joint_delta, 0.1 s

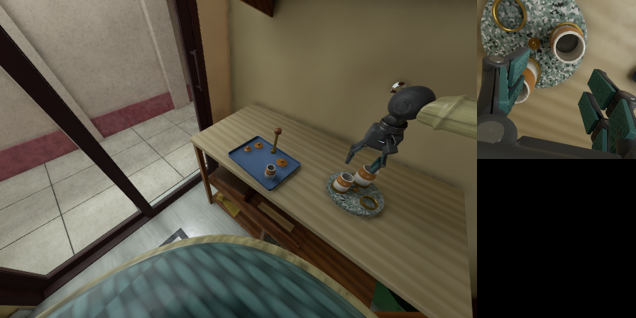R joints 111 37 74 106 105 83 -114, 707 -90 168, 0 0 -100, 0 100 0, 70. Torso joints 553. Camera 115 46 602, 56 41 -72, 59 -81 0

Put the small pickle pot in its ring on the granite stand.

R495471509530501489559500
